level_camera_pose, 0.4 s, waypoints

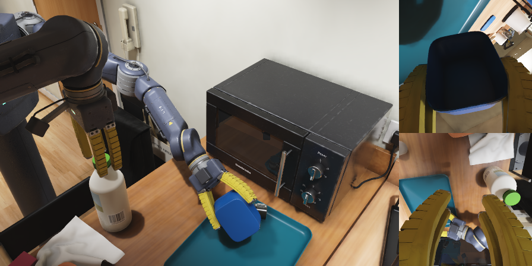R -199 457 501, 0 100 0, -62 0 78, 45. L 90 715 568, 57 40 -72, 74 -63 23, 90. Camera 1738, -1 62 79, 100 1 0
R450614375500600500438500578045 L523679392557540428574437523090

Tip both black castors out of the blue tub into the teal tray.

R450614375500600501438499578045 L524675395558534426578450538086
